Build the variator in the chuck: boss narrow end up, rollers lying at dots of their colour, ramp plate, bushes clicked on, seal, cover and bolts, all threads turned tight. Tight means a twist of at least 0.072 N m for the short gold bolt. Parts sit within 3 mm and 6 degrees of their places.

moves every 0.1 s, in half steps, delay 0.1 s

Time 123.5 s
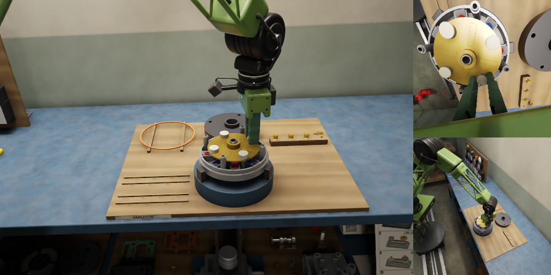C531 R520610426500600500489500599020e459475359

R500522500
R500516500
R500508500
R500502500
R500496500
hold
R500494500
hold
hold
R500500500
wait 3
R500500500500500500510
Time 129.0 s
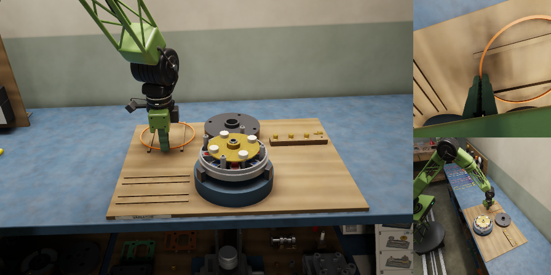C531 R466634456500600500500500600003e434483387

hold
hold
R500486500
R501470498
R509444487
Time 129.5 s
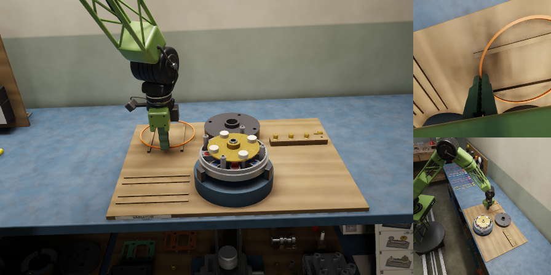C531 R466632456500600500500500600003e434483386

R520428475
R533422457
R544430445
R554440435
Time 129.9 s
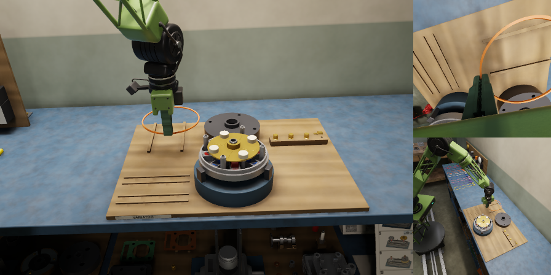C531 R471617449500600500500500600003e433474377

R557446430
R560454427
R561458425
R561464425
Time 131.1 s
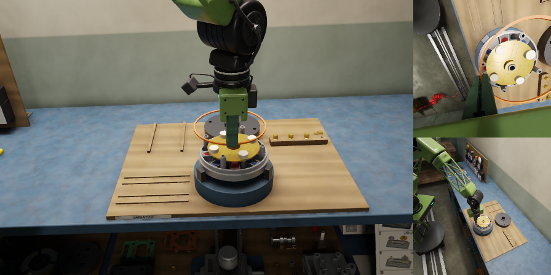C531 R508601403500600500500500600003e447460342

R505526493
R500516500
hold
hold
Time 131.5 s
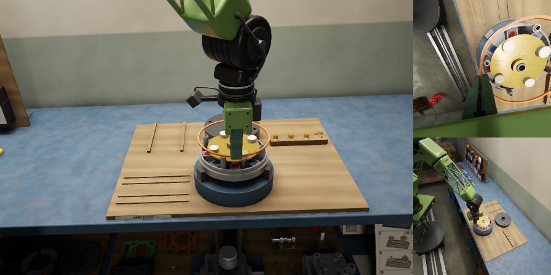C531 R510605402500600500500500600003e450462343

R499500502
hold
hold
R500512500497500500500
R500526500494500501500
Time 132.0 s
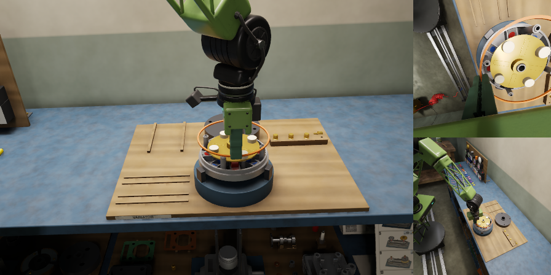C531 R510605402500600500500500600003e450462343

R500532503494500501500
R500528500496500499500
R500522500
R500516500
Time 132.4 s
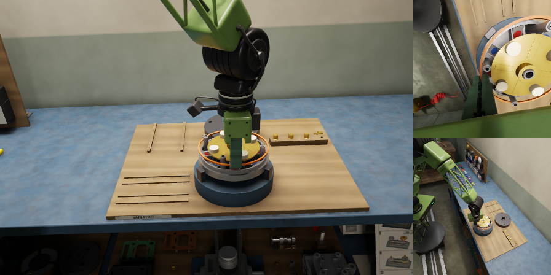C531 R509612402500600496500504600003e453465347

R500510497
R501506496
R500506497
R500504500
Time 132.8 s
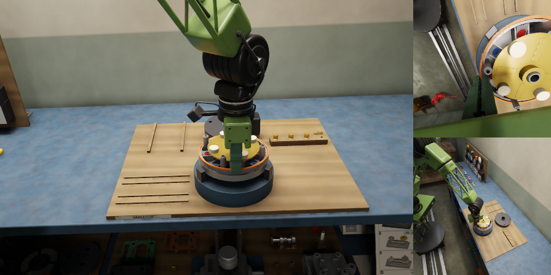C531 R510614402500600496500504600003e454466348

R500504500
hold
hold
hold
R500500500500500500510
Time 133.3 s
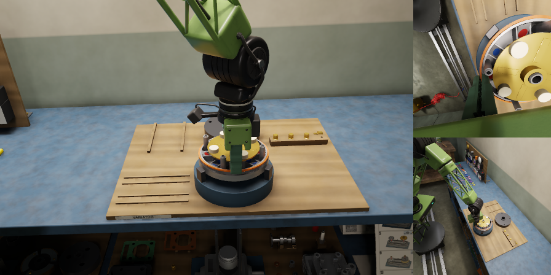C531 R510614402500600496500504600003e454466349

R500500500500500500506
hold
hold
R500500500
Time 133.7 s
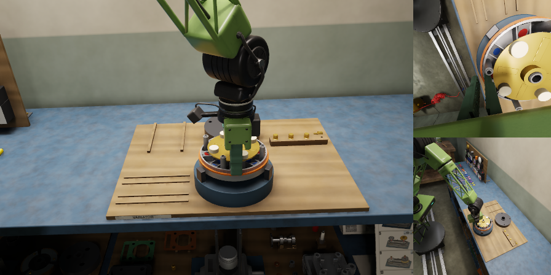C531 R510614401500600496500504600012e454466348

R500496500
R500488500
R500476500
R500460503500500500509
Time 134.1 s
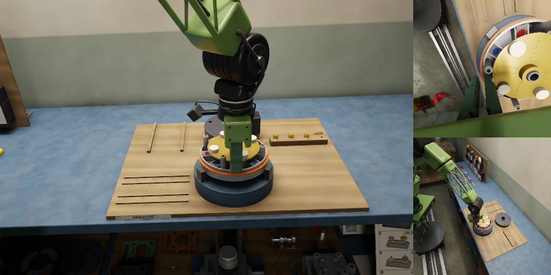C531 R510612402500600496500504600012e453465347

R500442510
R501440530500500500540
R501452560
R504468587500500500530
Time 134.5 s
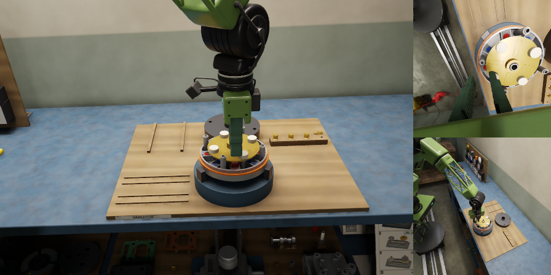C531 R510601406500600496500504600035e449462345

R503484598
R504496601503500500500
R504506604
R504510601503500500500
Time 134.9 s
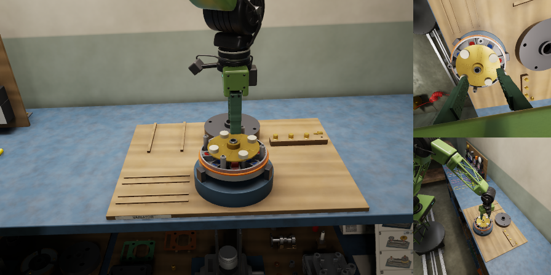C531 R511598427500600497500503600058e449467355

R504516604
R504518601504500501500
R504522601
R503526598
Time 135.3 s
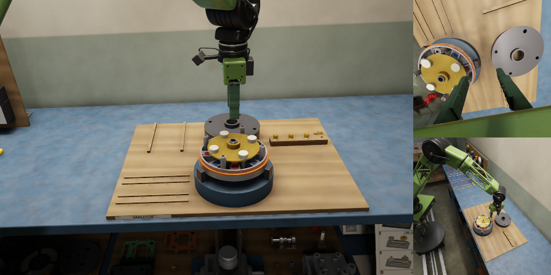C531 R511601449500600498500502600058e452477369

R503532598503500500500
R503536588
R504538574
R502536553
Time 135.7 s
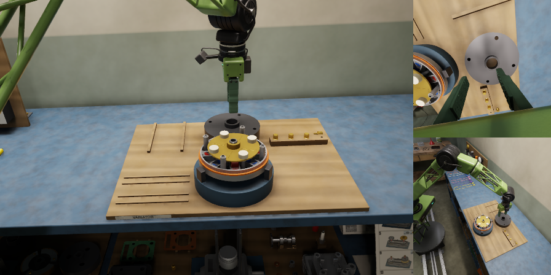C531 R512608469500600499500501600058e455489383

R501530526
R501518506
hold
hold
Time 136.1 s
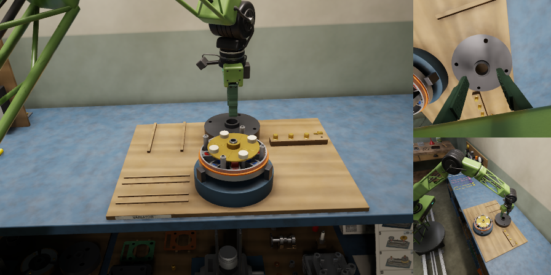C531 R512613474500600499500501600058e456496389

hold
R500512500500500500497
R500524500500500500495
R500540500
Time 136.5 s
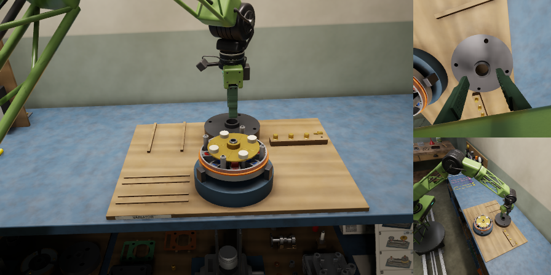C531 R512615474500600500500500600053e456496389

R498544499
R498538499
R498526499
R500514500
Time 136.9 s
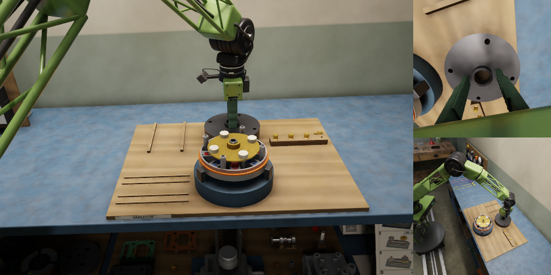C531 R512623474500600500500500600053e458500391

hold
hold
R500500500500500500460
R500502500500500500460
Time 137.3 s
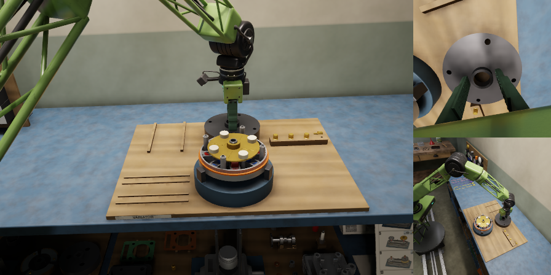C531 R512624474500600500500500600053e458500392

R500502500500500500460
R500500500500500500460
R500500500500500500490
R500500500500500500490
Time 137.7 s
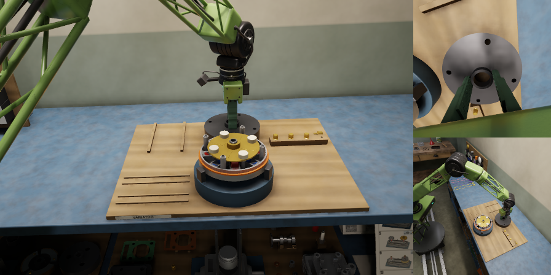C531 R512625474500600500500500600041e458500392

R500500500500500500490
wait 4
R500486500
R500468500
R501438496
R500416490
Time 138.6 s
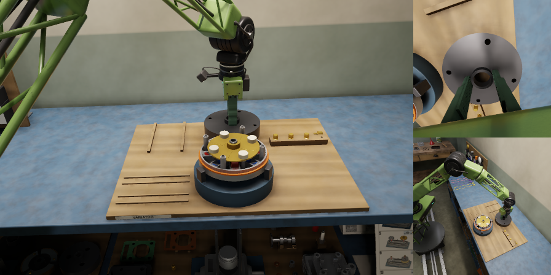C531 R512620474500600500500500600041e458499391

R497402476
R498406459
R499416440
R498428427
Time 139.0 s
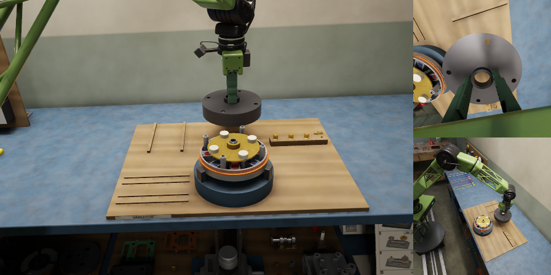C531 R512601467500600500500500600041e454489383

R495442415
R493454407
R497466402
R496476399
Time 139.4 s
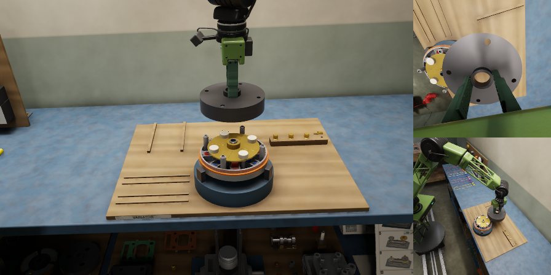C531 R511590448500600500500500600041e450475368

R496490396
R495500400
R497516419
R498526442
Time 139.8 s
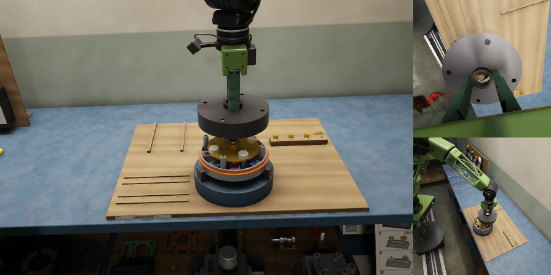C531 R510589427500600500500500600041e447465353

R498530469
R500524490
R500514500
hold
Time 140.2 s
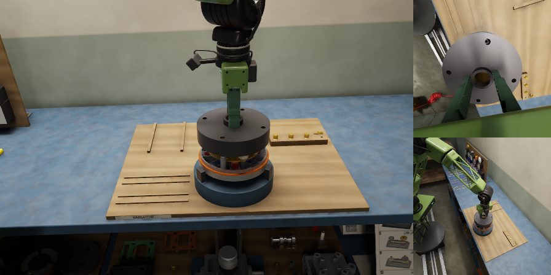C531 R510594421500600500500500600041e447464350

hold
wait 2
R500506500
R500514500
R500526500
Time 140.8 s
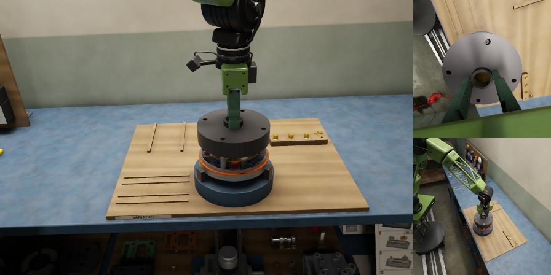C531 R510595421500600500500500600041e448464351

R498530499
R500526500
R500516500
hold
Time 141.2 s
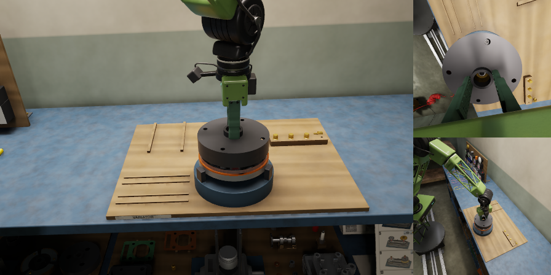C531 R510601421500600500500500600041e450466353

hold
hold
R500502500
R500506500
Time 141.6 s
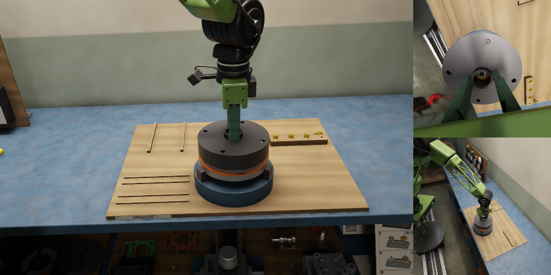C531 R510602421500600500500500600041e450467354

R500510500
R500510500
R500508500
hold
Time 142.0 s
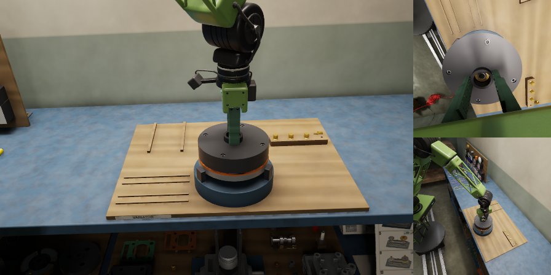C531 R510605421500600500500500600041e451468354

hold
R500500500500500500510
hold
hold
hold
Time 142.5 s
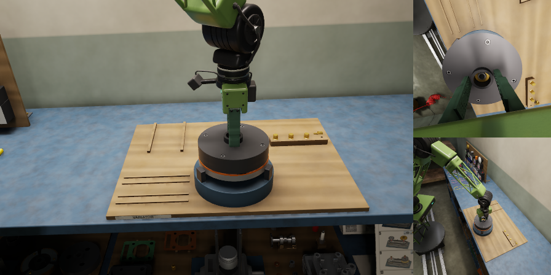C531 R510605421500600500500500600052e451468355

R500496500
R500482500
R505470503500502500496
R520466514500510500500
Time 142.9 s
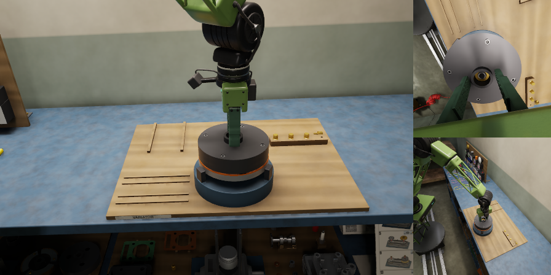C531 R510603421500600499500501600051e450467354

R539476531500520500489
R564492548500532500500
R581506563500542500500
R587516567500550500500
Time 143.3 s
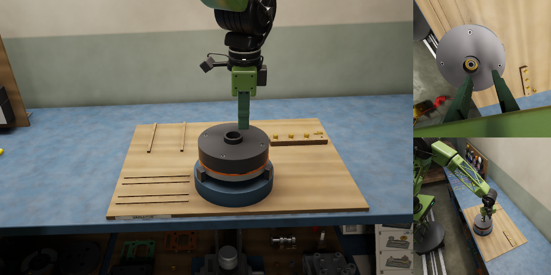C531 R518598427500600500514500599040e454470356

R585522566500554500500
R585526566501558498500
R585532566501560498500
R584534565501562498500
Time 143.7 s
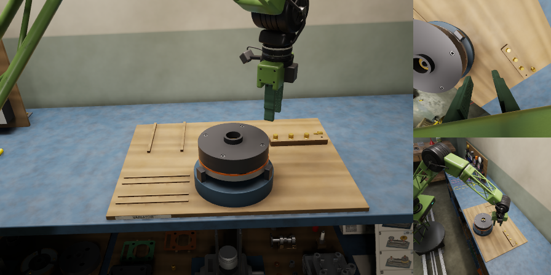C531 R536602442499600499551501586040e467485367

R584536565501560498500
R582540564501558498500
R581544563501558498500
R577552560501554498500
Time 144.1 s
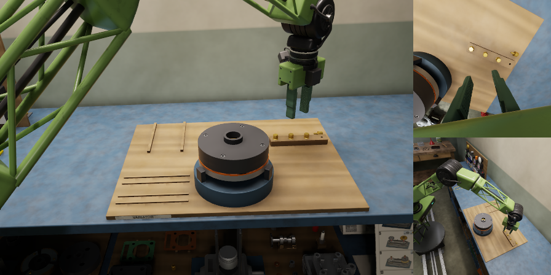C531 R554609455499600500584501555040e480504378

R572556557501548498500
R561560546501540498500
R544560534501530498500
R524546517501516498500
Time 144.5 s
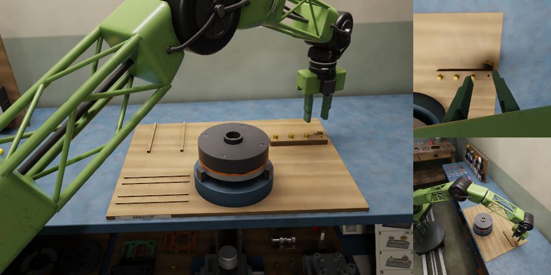C531 R569621467500600500598500521040e491527388

R508530506500506500500
R500512500500502500500
hold
hold
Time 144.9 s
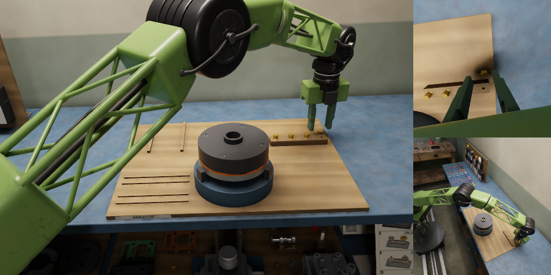C531 R572629470500600500599500514040e494535390

hold
hold
R500512500500506500495
R500522500500510500491
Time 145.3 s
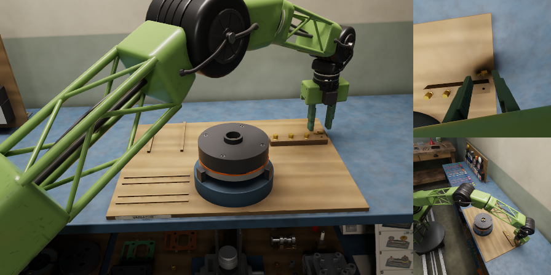C531 R572629470500600500599500513040e494535390

R500528500500512500500
R498522499500510500500
R498516499500506500500
hold
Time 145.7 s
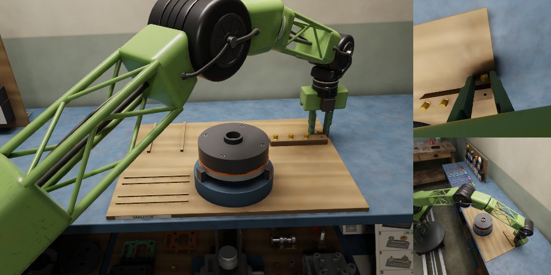C531 R572634469500600500600500505031e495537391

R500502500
R500500500500500500469
hold
R500500500
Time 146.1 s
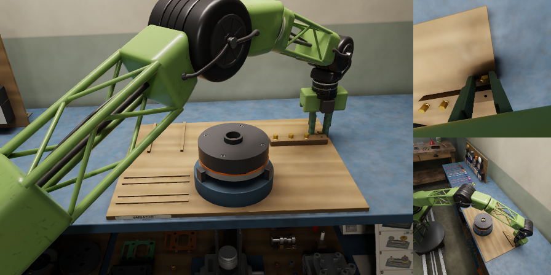C531 R572634469500600500600500505025e495537391

hold
hold
hold
R499496504
R499494509
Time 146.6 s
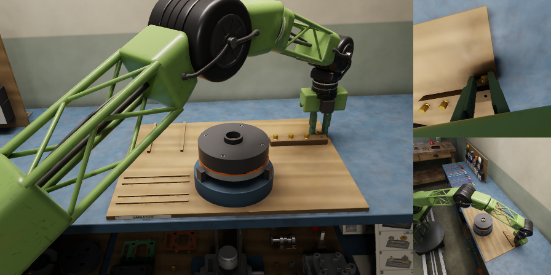C531 R572634469500600500600500505024e495537391

R499498509
R500504507500500500510
R499504504
R500502503
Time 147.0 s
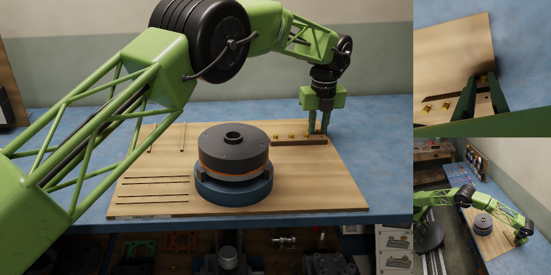C531 R572634471500600500600500505030e495538392

hold
hold
hold
R500490500500498500500
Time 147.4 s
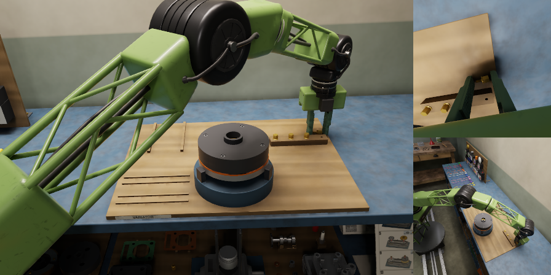C531 R572634471500600500600500505034e495539392

R500482500500492500500
R500482500500476500500
R500490500500458500500
R500494500500446500500
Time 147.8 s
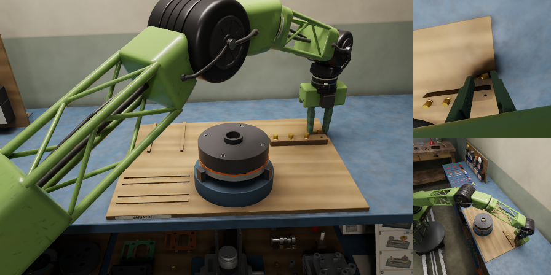C531 R572631471500600500599500513034e494538392

R500492500500440500500
R503494500500438500500
R503494500500438500497
R503494500500438500500
